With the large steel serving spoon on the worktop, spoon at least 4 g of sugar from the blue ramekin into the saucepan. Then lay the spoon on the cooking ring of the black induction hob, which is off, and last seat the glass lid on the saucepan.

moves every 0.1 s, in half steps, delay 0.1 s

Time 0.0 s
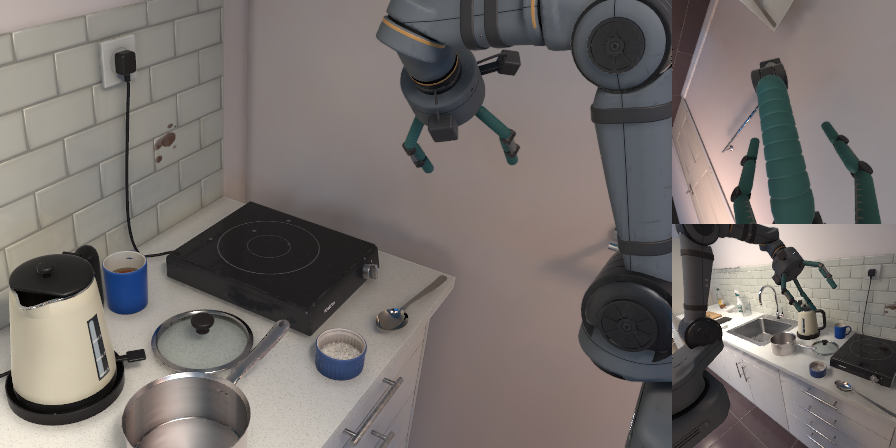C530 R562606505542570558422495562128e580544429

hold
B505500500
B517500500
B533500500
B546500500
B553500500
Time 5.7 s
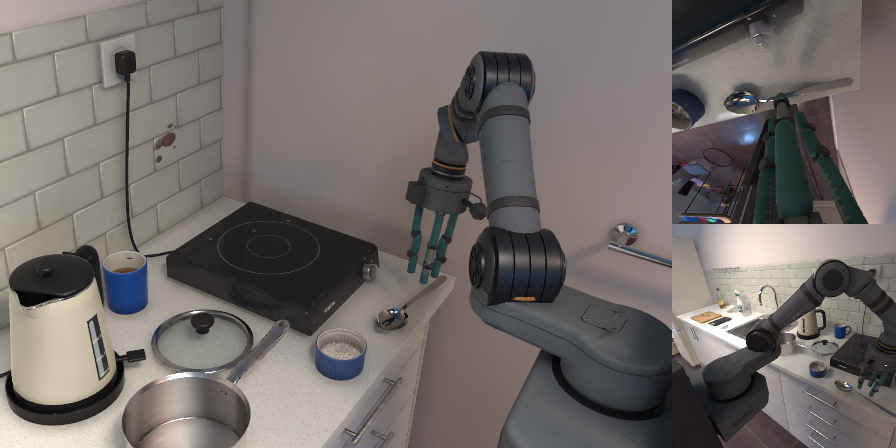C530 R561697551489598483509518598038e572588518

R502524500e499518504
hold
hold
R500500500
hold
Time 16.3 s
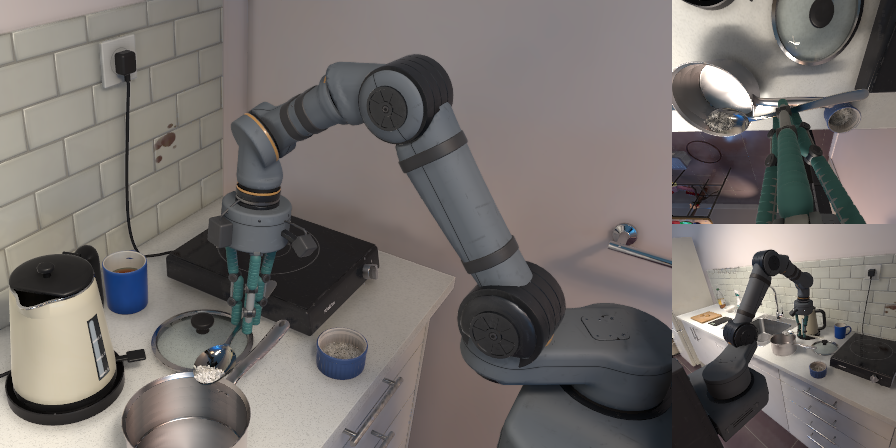C530 R481674476495600491479507597018e530574455

R482492478528496493500
R491492484532498494500
R497492485536500492500
R497492483536500492500
R495490481536500492500
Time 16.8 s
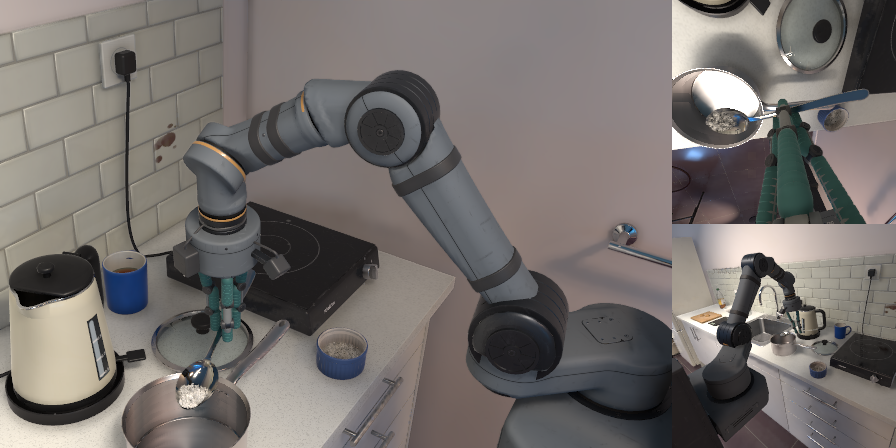C530 R476672470502598521475480595018e525575436

R495488481534500492500
R496486479534500492500
R496486477534500490500
R497486475536500490500
R495488473536500492500
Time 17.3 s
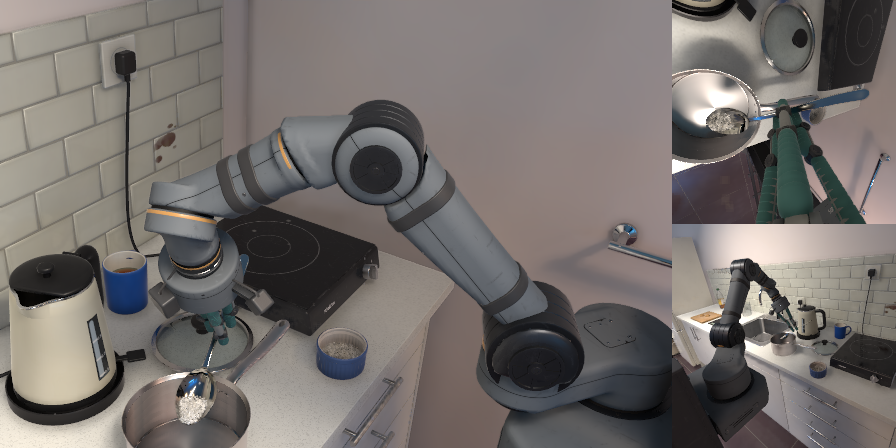C530 R475669464510586551472453584018e520580421

R493488470536500492500
R493490470536500492500
R492494468534500492500
R492498466534500492500
R492500466534500492500
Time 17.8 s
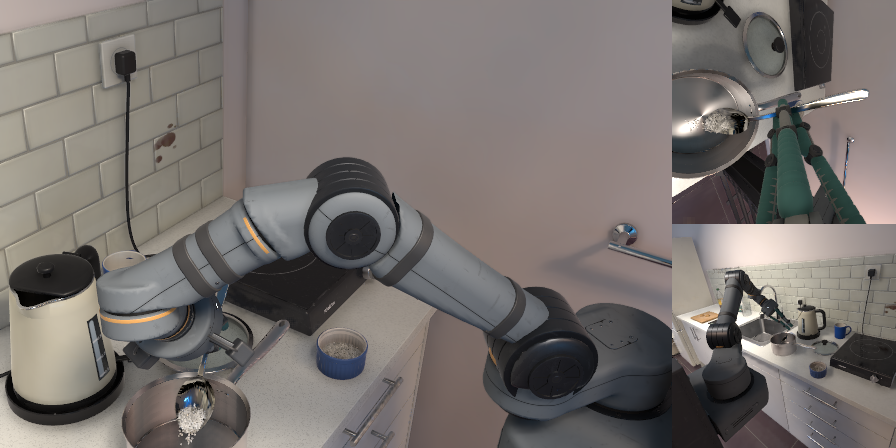C530 R473666457515566574468433567018e514590409

R494502468530500493500
R497502475523500494500
R499502486515500497500
R499500496506500499500
R500500500
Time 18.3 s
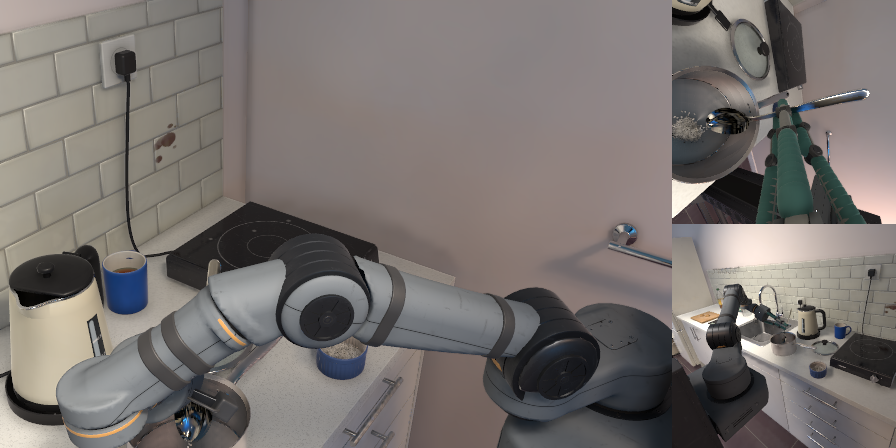C530 R471667449518545588464420548018e508605398

R500500500500500500500
hold
hold
hold
hold
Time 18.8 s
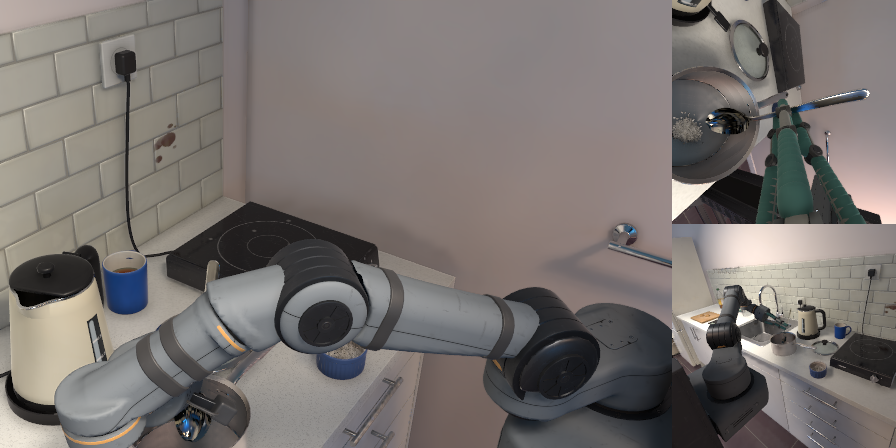C530 R471667449518545588464420548018e508606398

R503494505498502500500
R504486509494504501500
R509472516487510504500
R514462521480514507500
R518454526474518509500
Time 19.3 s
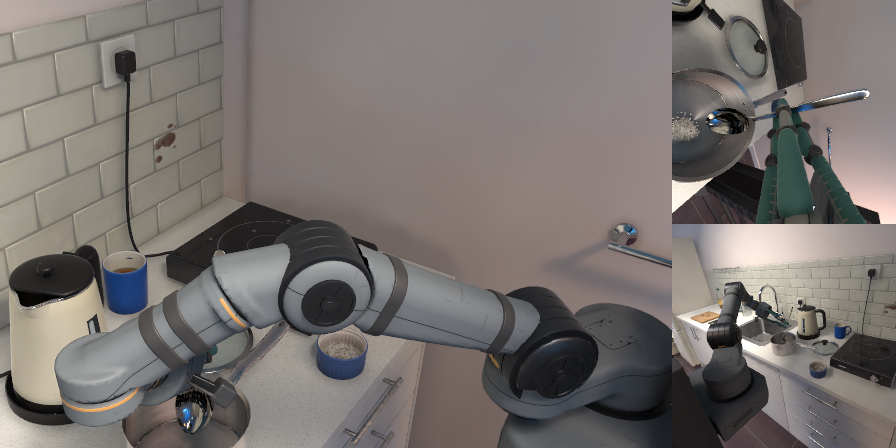C530 R473661452522553582469424557018e510598403

R521452530472520509500
R521458540474520509500
R521470553477522512500
R521488571479524512500e516472566
R523502586481524513500
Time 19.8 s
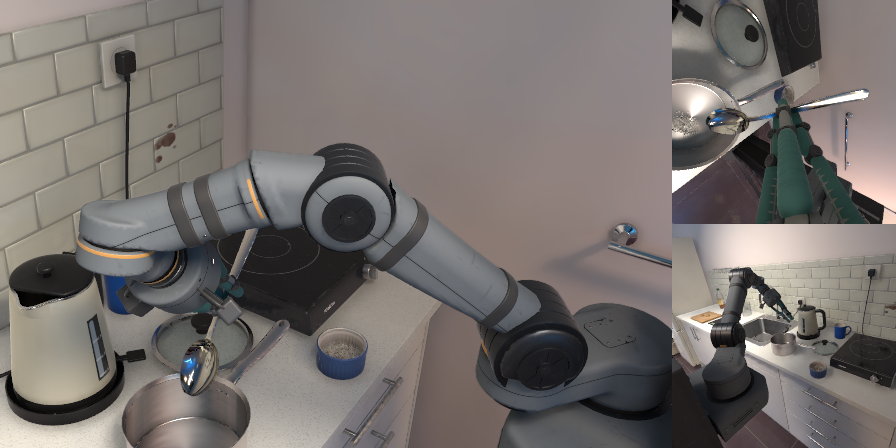C530 R479652465529573562490438578018e515586419

R521510593485524514500
R521514597485524516500
R520518599485526516500
R518520599485526516500
R517520595485524516500
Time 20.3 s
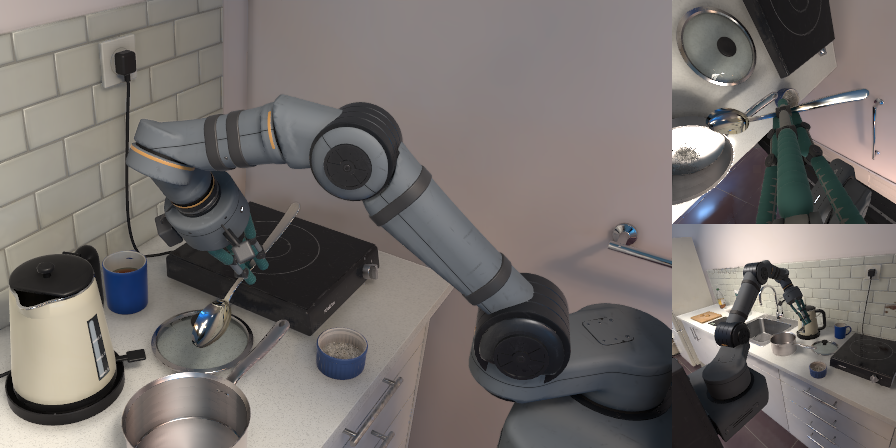C530 R485657490531585543518450585018e517583442

R517520593485524516500
R516520590485524516500
R516522590485524516500
R515522586485524517500
R513522584487526518500
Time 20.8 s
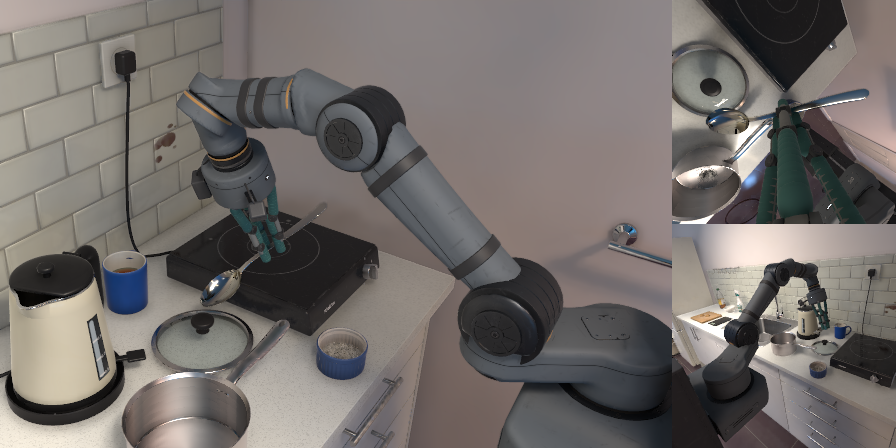C530 R489663515526594523543467584018e519587466

R513522582488526518500e511532583
R511524581490524519500
R512526579492524521500
R510528577494526521500
R508528577496526522500
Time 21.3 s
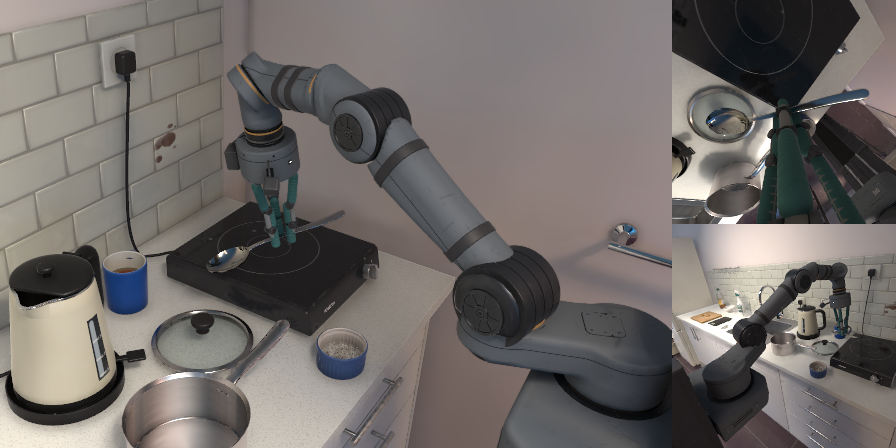C530 R492669534515598510565483574018e523594483

R503530574496526522500
R501530573498526522500
R499532573498526522500
R497530573498526524500
R494532568496526524500
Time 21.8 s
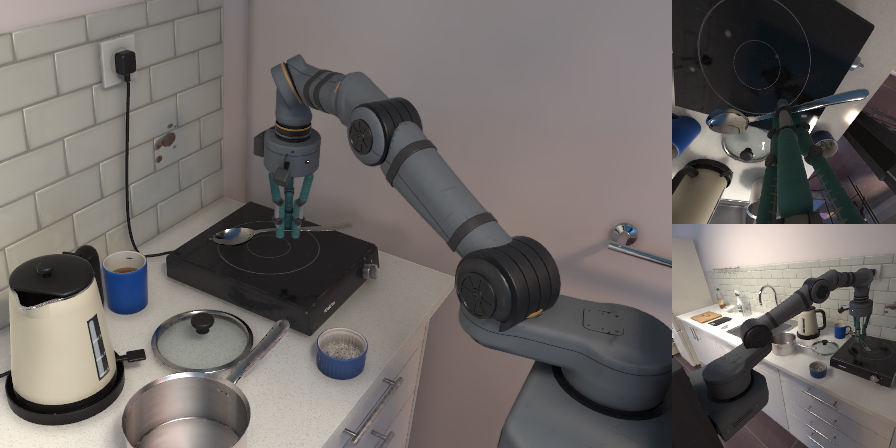C530 R493678556496600504584501554018e531605505

R491536559496522520500
R491542547497518516500
R493544529500510510500
R493542515501506506500e500538510
R495532505
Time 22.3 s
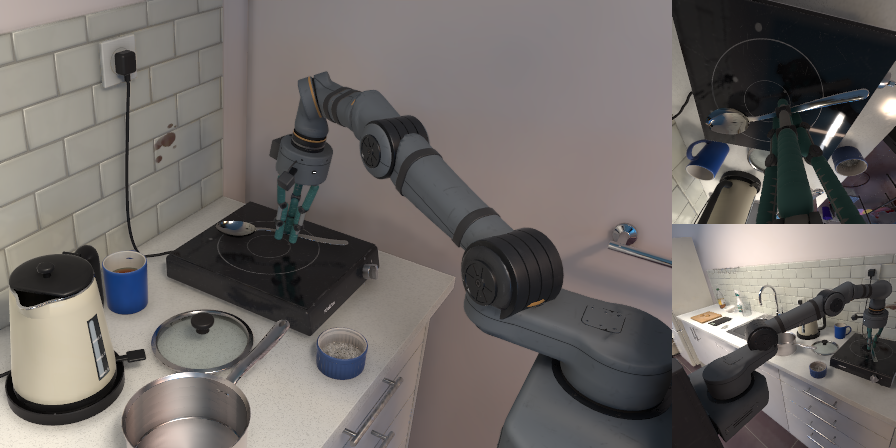C530 R492689567484599503590513541018e535616514

R498524500500500500520
R500514498
R500506500
hold
hold
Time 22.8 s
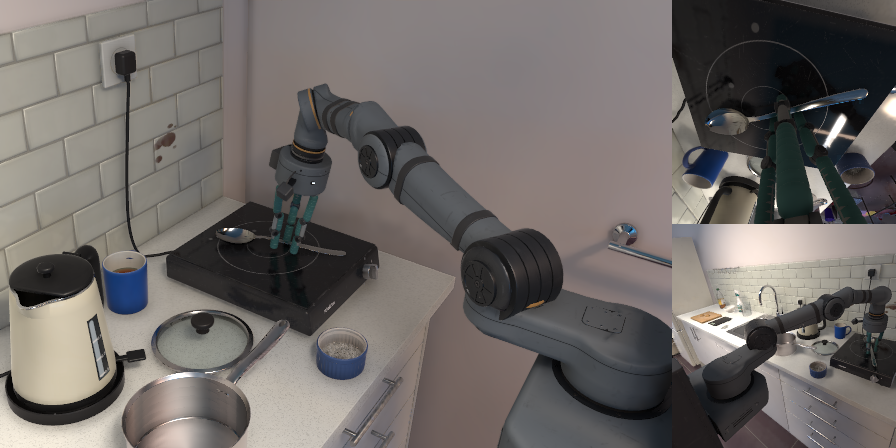C530 R492692567484599503590513541038e534618514

hold
R500494498
R498484498
R496474491502496500500
R491468482504490501520
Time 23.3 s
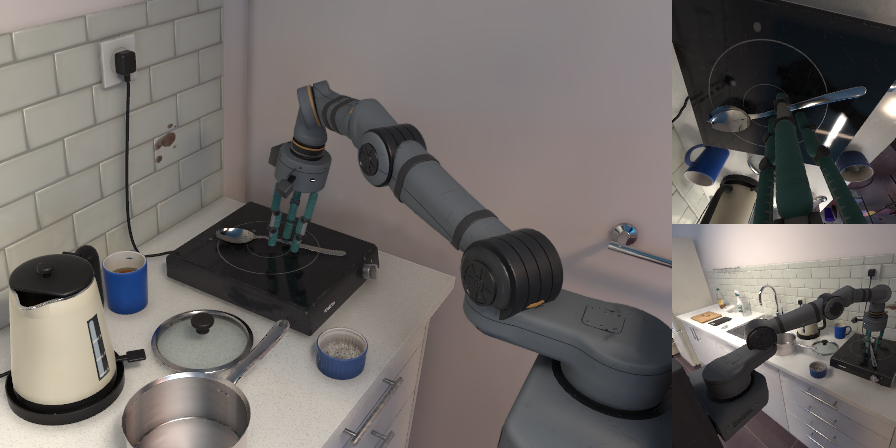C530 R492689567484599504590513542038e534616513

R484470465508484499500
R477476449511478498500
R472482434513472498500
R468488431514468499500
R468492429514468499500
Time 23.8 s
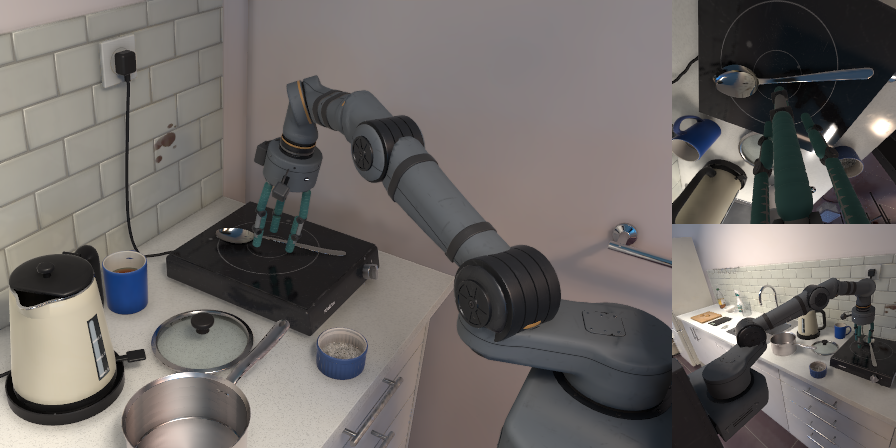C530 R485683553482598510578508562058e530607496

R468494429513468498500
R468494429513468498500e491484425
R467494427515466497500e492486421
R465496424515466497500e494488422
R464500422513468498500e495490428
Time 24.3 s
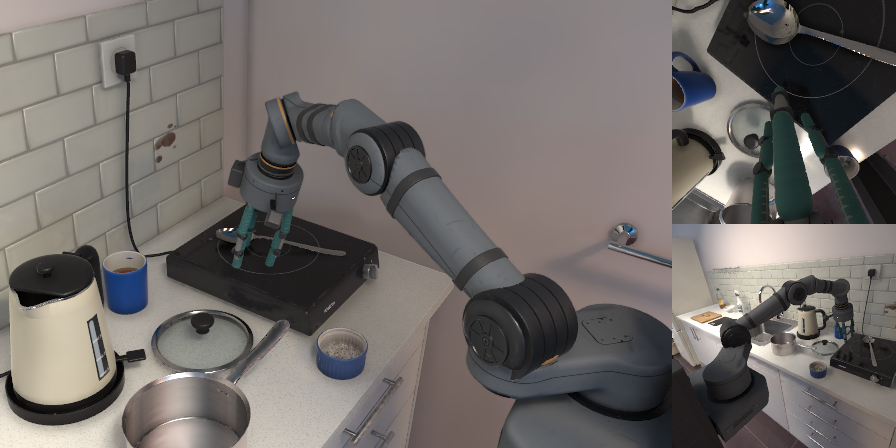C530 R476682533479596517555497583058e528603475

R464508420513468498500
R462516418514468499500
R462520418513470498500
R464522422513472498500
R470526442510478500500
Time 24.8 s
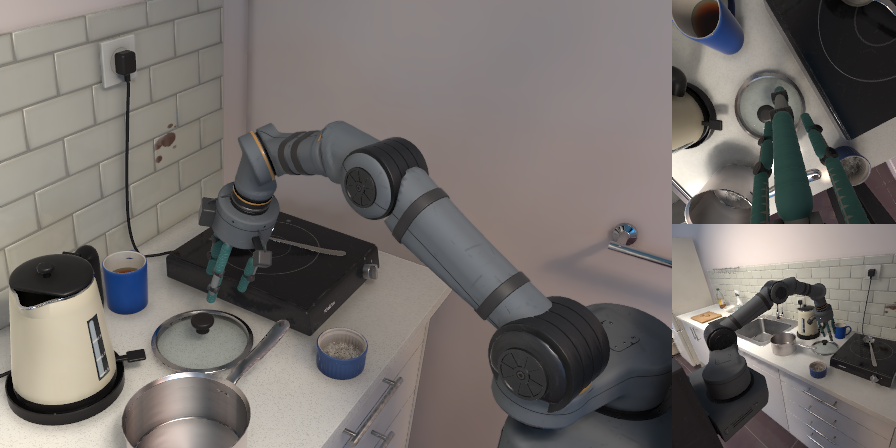C530 R466686512475594522529485595058e527602457

R477528457506484499500
R488524479502490498500
R491518492
R496510499
hold
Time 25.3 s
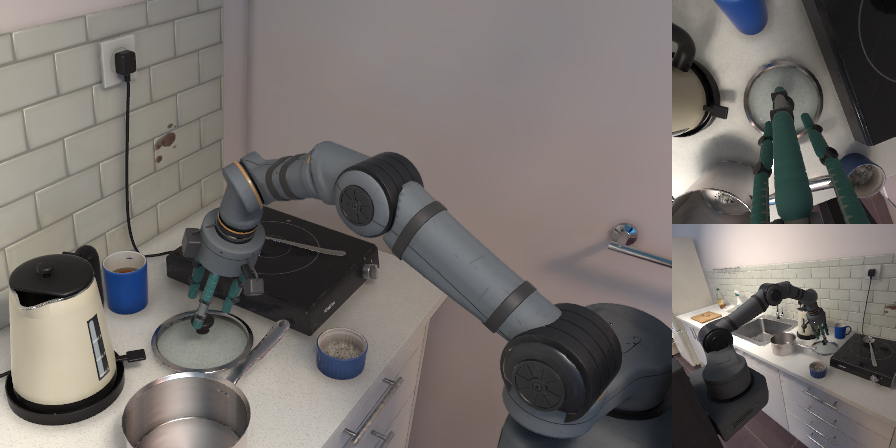C530 R462691506473594523521482596058e525604453

hold
hold
hold
R500506502
R500512502
R497518504
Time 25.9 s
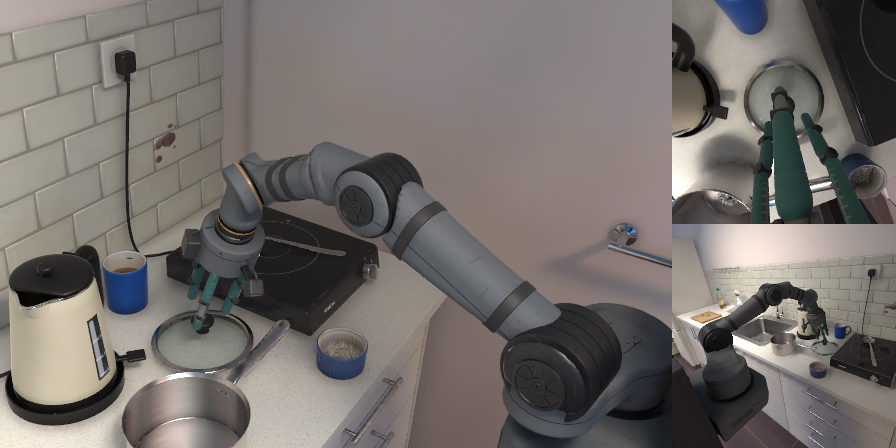C530 R462692506473594523521482596058e525605453

R495522505
R495526505e498526502
R495526505e500526500
R495520503e498516502
R495514503502500500460
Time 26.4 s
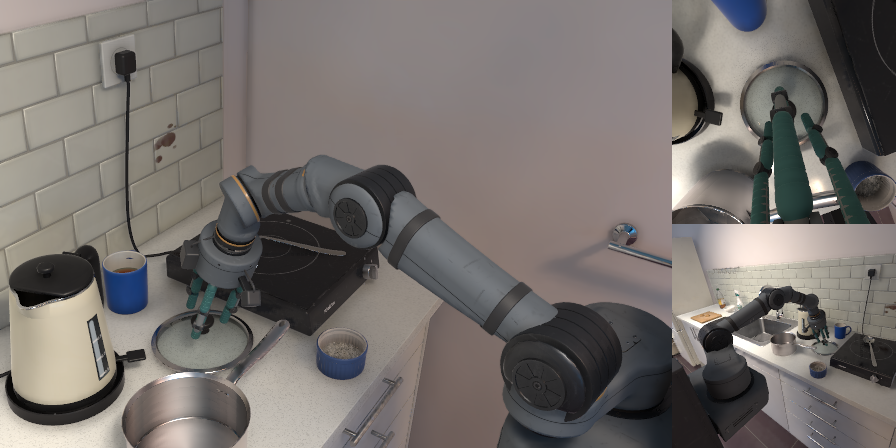C530 R461698507473594523521482596058e524610455

R495508503502500500460
R498504502500500500460
R500500500500500502460
R502500500500500500460
R500500500500500500461
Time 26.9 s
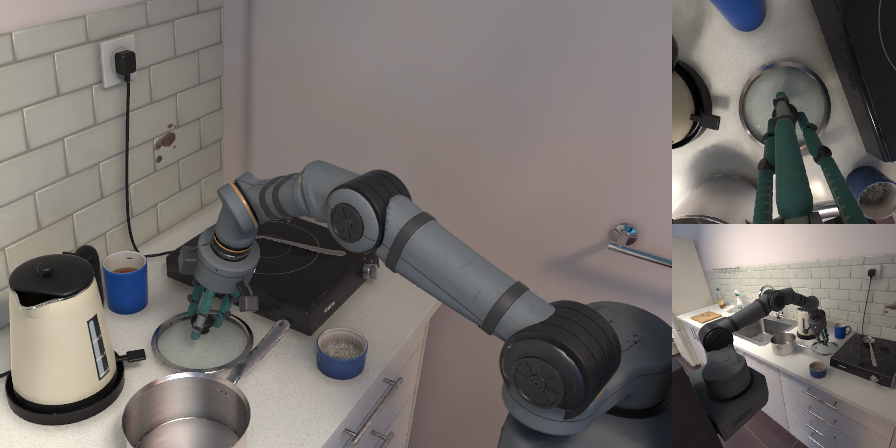C530 R461700508473593523521482596039e524611455

hold
R500500500
hold
hold
hold
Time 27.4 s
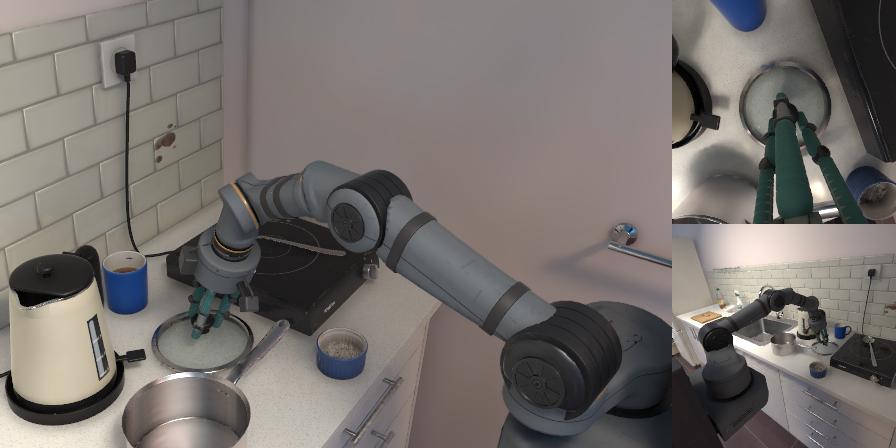C530 R461700508473593523521482596038e523611455

R500492500
R500482500
R500462500500496500500
R501446496500492500500
R501424494500484500500
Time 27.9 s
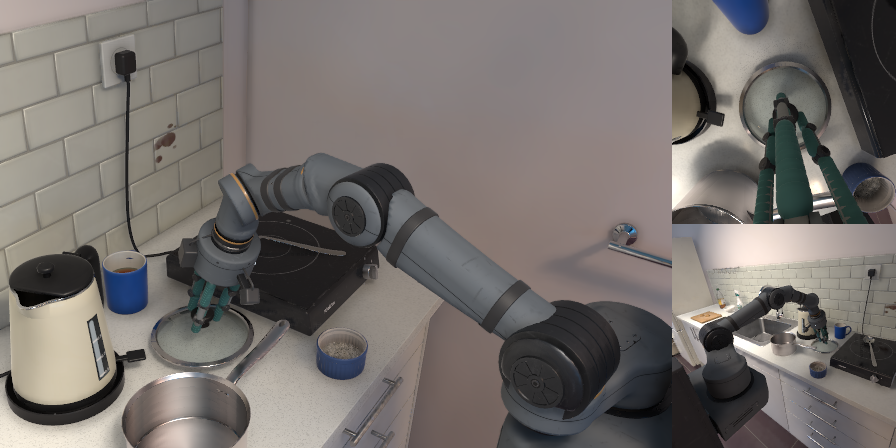C530 R460693508472593523518482597038e524607454

R502412488500478500500
R503404482500472500500
R503410474500466500500
R504426458500464500500e521460484
R507450440500464500500
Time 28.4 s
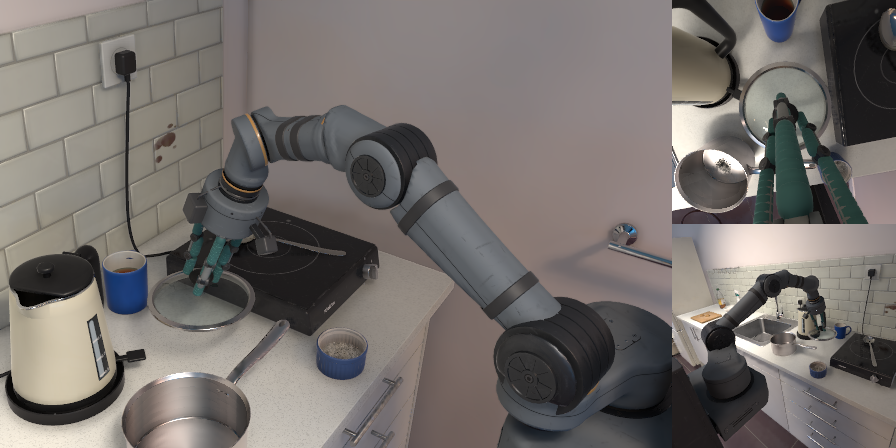C530 R461671501467593514491482598038e530593452

R509474420500466500500
R510490404500466500500
R511500396500466500500
R511502396500466498500
R511504396498466498500
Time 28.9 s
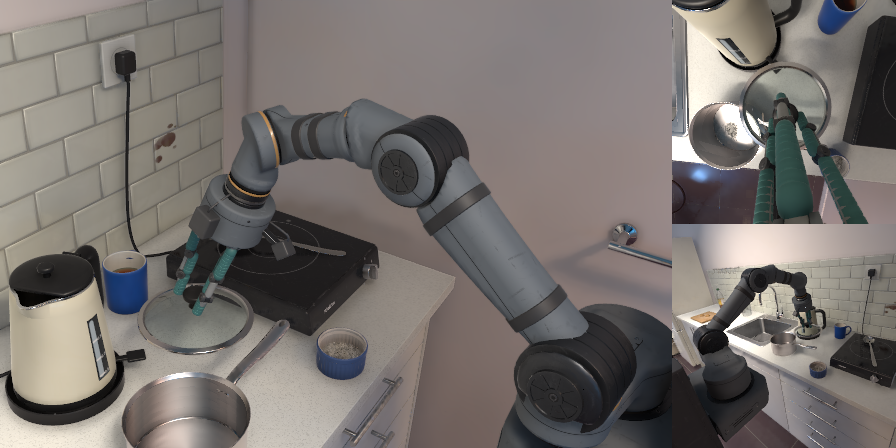C530 R463668477464593504461481590038e536586440

R511504398498464500500
R513504399500464500500
R513504399500466498500
R511502406500470498500
R509502420498474500500
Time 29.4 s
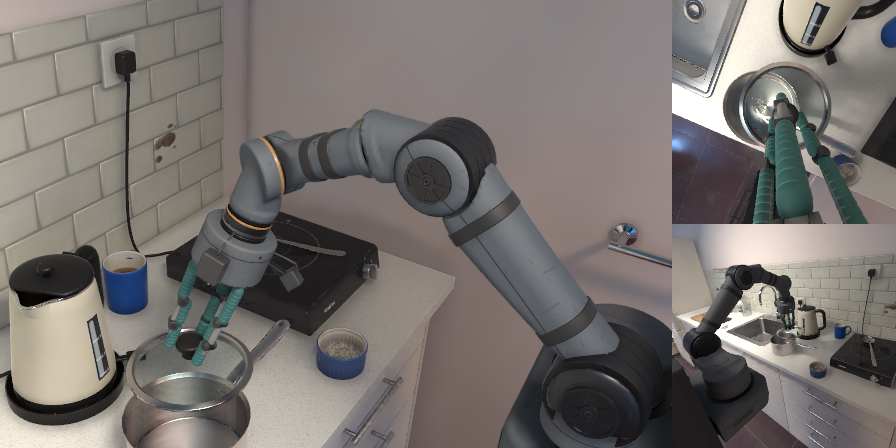C530 R466669449465593492434482573038e541582428

R506500444498482500500
R504500466498488500500
R501500484
hold
R502498500
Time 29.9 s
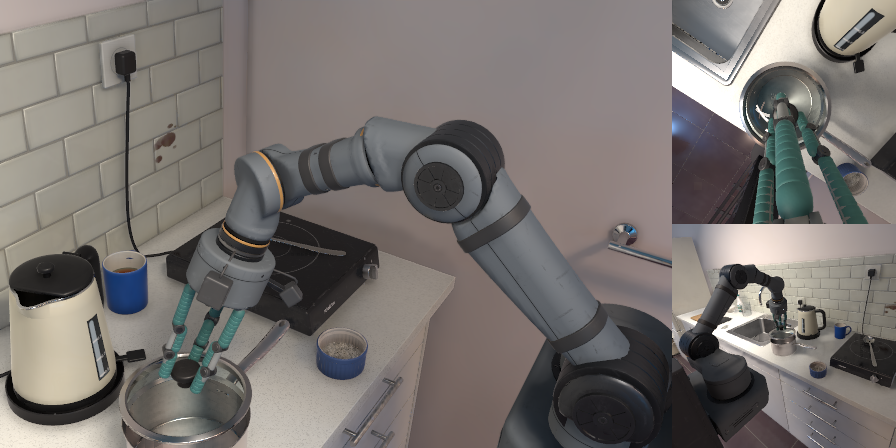C530 R467670441466593488427482566038e542581425

hold
hold
hold
R500504500
R500510500
R500516500
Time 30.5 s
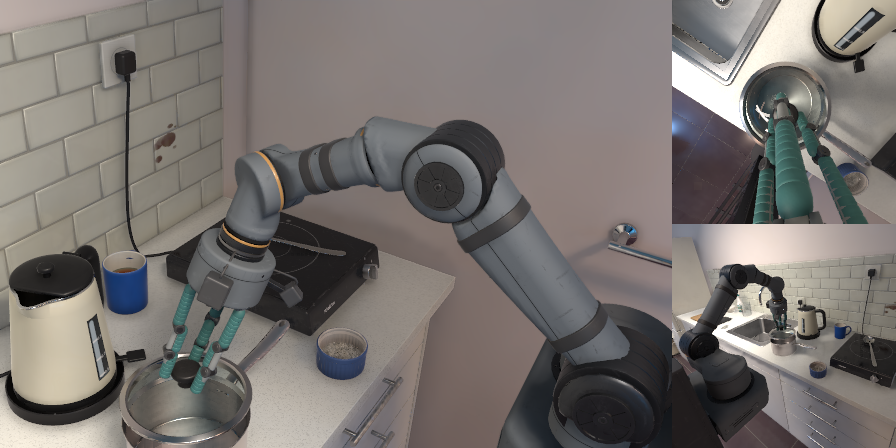C530 R467671441466593488427482566038e542582425

R502520502
R502524502
R502524500
R500518500
R500512500e502516502
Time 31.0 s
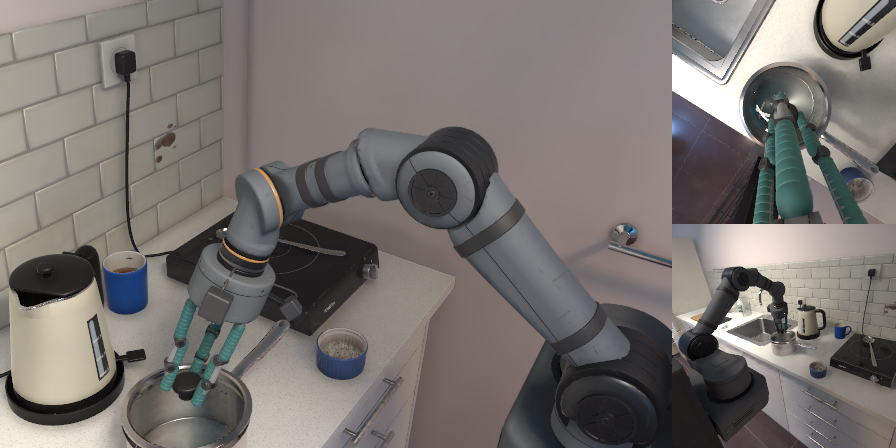C530 R467677441466593488427483566038e540584426

R500510500
R502508500500500500520
hold
R500506500
R500504500
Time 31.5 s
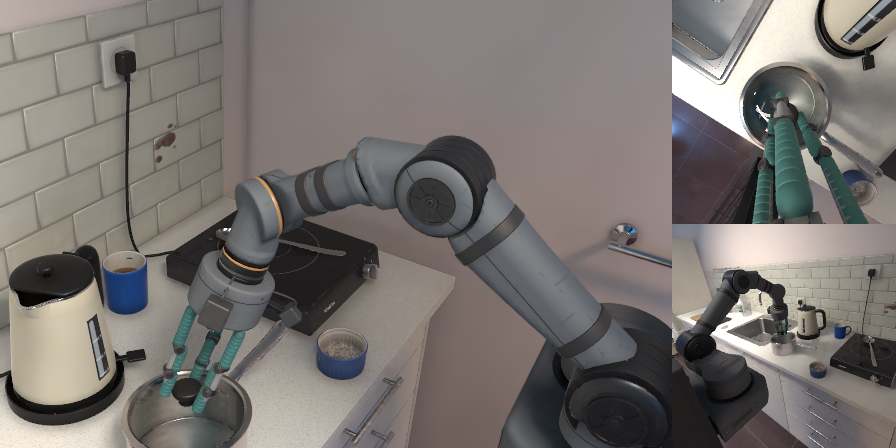C530 R467679441466593488427482566048e540586426

hold
hold
hold
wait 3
R502494500
R506486501500500500532
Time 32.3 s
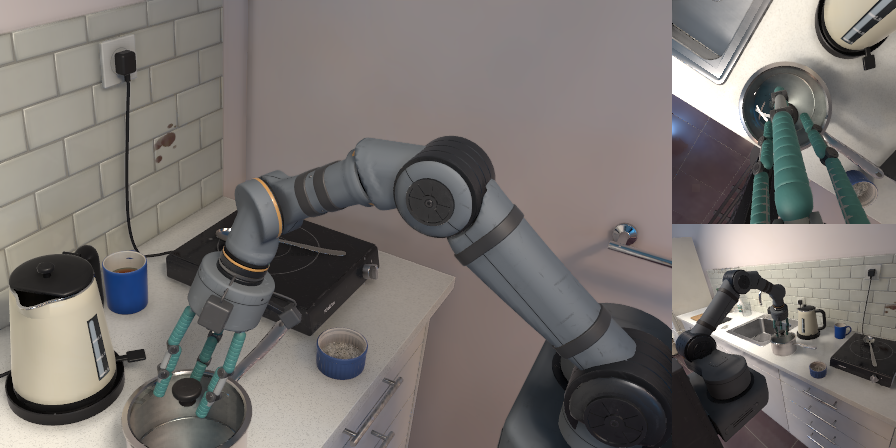C530 R467679441466593488427482566058e541586426

R509468504
R511450504
R511430504
R513420505
R511422506
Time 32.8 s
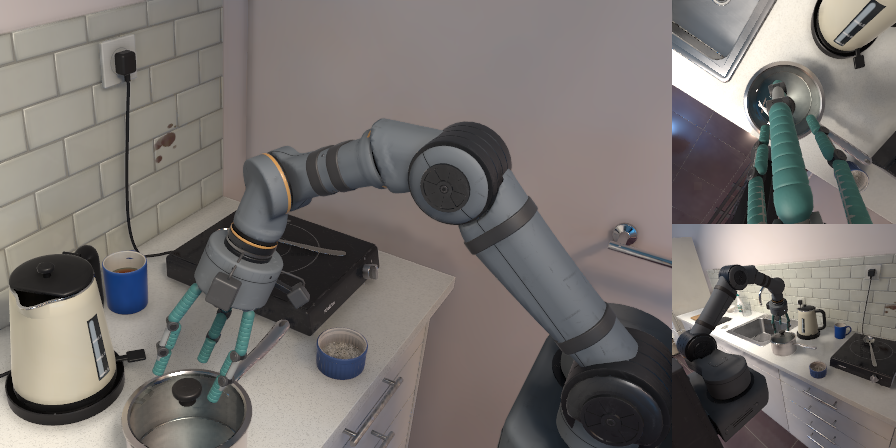C530 R470666442466593488427482566087e546579424

R509432504
R506450503
R502470500
R500488498
R500496500
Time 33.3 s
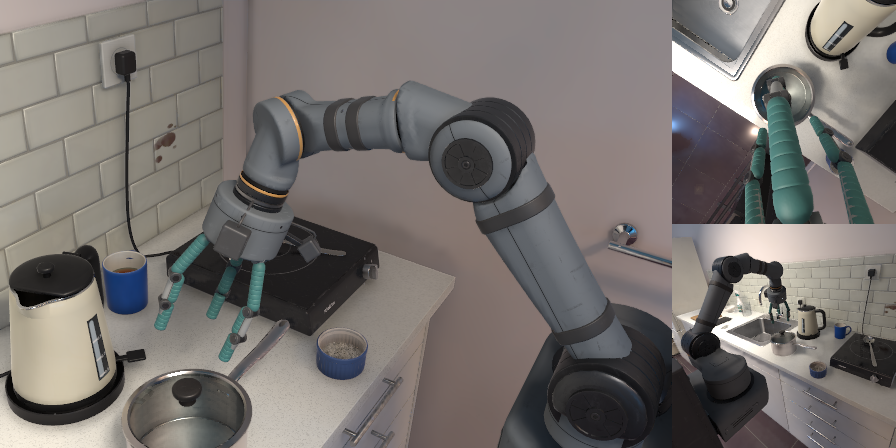C530 R472652443466593488427482566090e548574424

hold
hold
hold
hold
hold
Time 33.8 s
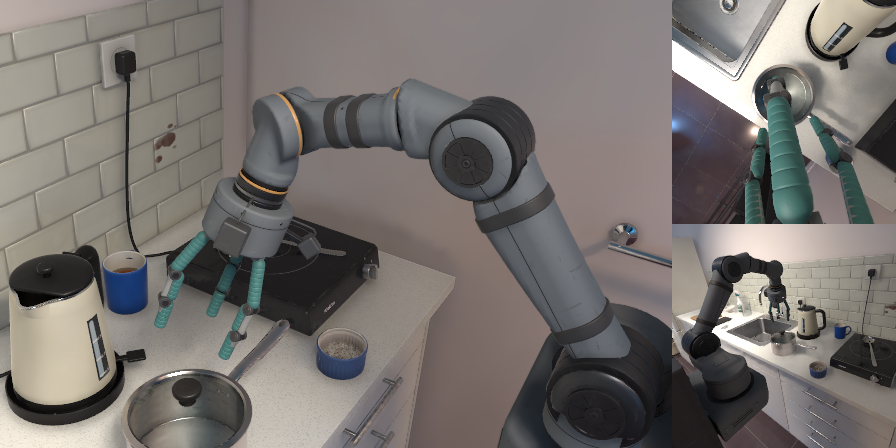C530 R472652443466593488427482566090e548574424

hold
hold
hold
hold
hold
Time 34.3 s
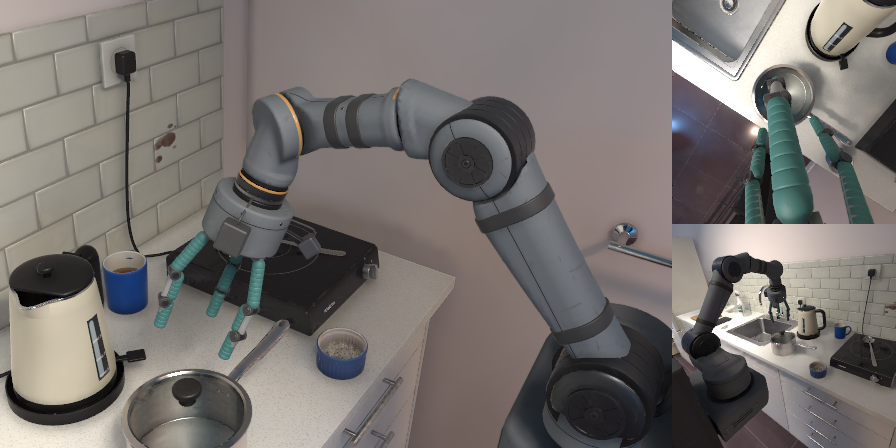C530 R472652443466593488427482566090e548574424

done
